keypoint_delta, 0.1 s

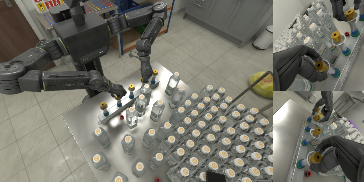R -91 656 424, -2 100 -2, 97 2 25, 36, tips 13 15 105, 20 63 105, 5 63 105, -8 34 56, -18 33 50. L 63 657 552, 0 100 2, -25 -2 97, 36, tips 13 -15 105, 20 -64 105, 6 -64 105, -8 -33 55, -18 -33 49. Base. Camera 823, 2 82 57, 100 -3 0

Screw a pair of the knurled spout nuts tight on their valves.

R498500497517500473492498533t500500500i500501500m500500500l500500501 L500500498470500486530499511t500500500i500500500m500500500r500500500l500500500 B500500500
